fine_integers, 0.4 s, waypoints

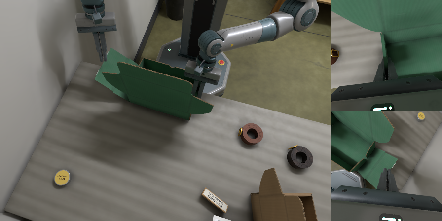R 531 -295 952, 34 5 -94, 43 -90 11, 3. L 552 89 830, 43 -1 -90, -3 -100 -1, 9. Base. Camera 962 92 1686, -36 -11 -92, -29 96 0
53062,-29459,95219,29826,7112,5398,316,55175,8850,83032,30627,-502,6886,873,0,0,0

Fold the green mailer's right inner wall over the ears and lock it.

53712,-33283,90814,30585,-245,6813,0,55138,8935,81105,30621,-520,6773,514,-9,-8,-9
